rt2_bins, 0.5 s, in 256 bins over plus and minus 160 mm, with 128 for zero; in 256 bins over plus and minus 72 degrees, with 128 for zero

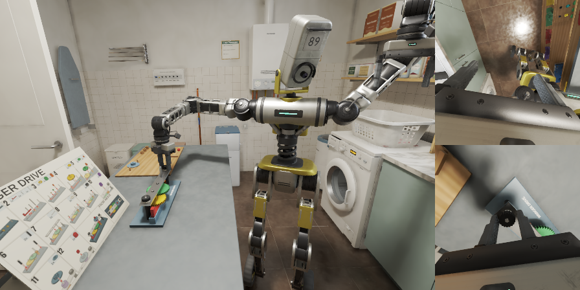R 342 -513 106, 0 0 -100, 15 99 0, 36. L 229 332 465, 0 0 -100, 0 -100 0, 110. Base. Camera 1071 85 507, -87 -39 -32, -40 92 -3

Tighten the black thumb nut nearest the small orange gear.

0 128 127 128 128 128 112 255 128 128 128 128 128 128 0 128 128 128
